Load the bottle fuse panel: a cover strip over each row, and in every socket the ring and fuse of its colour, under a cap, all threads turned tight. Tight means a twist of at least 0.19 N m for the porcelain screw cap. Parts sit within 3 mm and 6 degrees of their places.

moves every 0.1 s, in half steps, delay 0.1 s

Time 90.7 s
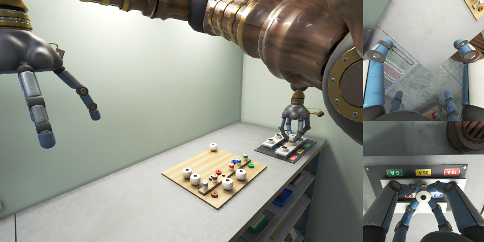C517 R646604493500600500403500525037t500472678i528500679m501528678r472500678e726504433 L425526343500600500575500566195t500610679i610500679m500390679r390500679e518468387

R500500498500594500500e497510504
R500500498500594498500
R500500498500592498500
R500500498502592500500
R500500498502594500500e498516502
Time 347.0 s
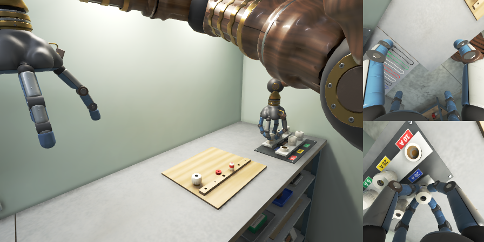C517 R621605503500600500442500582036t500472678i528499678m500528678r472500678e702490455 L425526343500600500575500566195t500610679i610500679m500390679r390500679e518467386

R500498498500592500500
R500498498500594500500e493498505
R500498498502594500500
R500498498502592498500t500512494e493498505
R500498498500592500500e489494506
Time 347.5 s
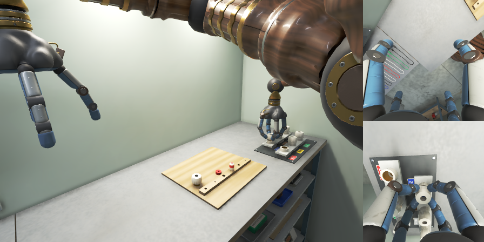C517 R621606503500600500527500596036t500472678i528499678m500528678r472500678e701489455 L425526343500600500575500566195t500610679i610500679m500390679r390500679e518467386

R500498498500594500500
R500498498500594500500
R500498498502594500500t500506497i491500496m500492496r508500496e493500505
R500498498502592498500t500499500i500499500m500499500r501500500
R498498498500580498500i501500500m500501500r499500500e491498506
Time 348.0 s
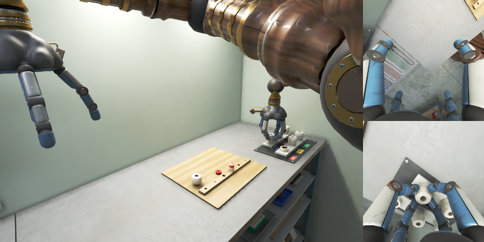C517 R621606503500600500592500539037t500471678i528499678m500528678r471500678e701487455 L425526343500600500575500566195t500610679i610500679m500390679r390500679e518467386

R498498498500514500500t500499500i502500500m500502500r499500500
R500498498500442500500t500498500i502501500r498499500e495504503
R501498496500412500500t500497500i503500500m500502500r498500500
R501496496500406500500t500494500i506500500m501506500r495501500e500510502
R500498498500406500500
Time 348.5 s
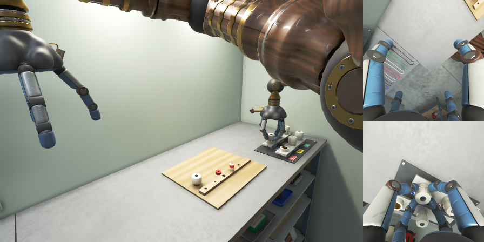C517 R621606503501600500581500559044t500468679i531499679m499531679r468500679e701488455 L425526343500600500575500566195t500610679i610500679m500390679r390500679e518468386

R498498498500406500500t500497500e495510505
R498498498500408500500
R498496498500408500500e497506504
R501498496498406500500
R501498496498406500500e497508504
